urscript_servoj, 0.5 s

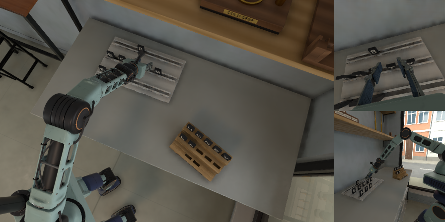R joints -41 58 -2 82 14 1 -11, 611 482 109, 50 40 -77, 62 -78 0, 54. Torso joints 412. Base. Camera 408 -64 1147, 16 24 -96, 86 -51 1
servoj([-0.7155, 1.0112, -0.0275, 1.4275, 0.2373, 0.0103, -0.1978])
rq_move(156)
set_torso([0.412])
set_base([0.000, 0.000, 0.0000])

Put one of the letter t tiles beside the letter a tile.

servoj([-0.7174, 1.0215, -0.0254, 1.4268, 0.2372, -0.0056, -0.1957])
